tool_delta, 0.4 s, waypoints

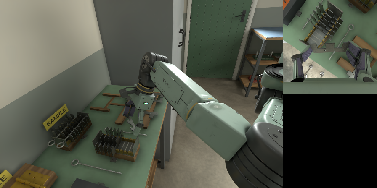R -73 408 439, -40 91 -11, -32 -3 95, 99. Base. Camera 1356, -5 54 84, 100 9 0

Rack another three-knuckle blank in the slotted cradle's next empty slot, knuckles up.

R536474504473546539488 B500500500
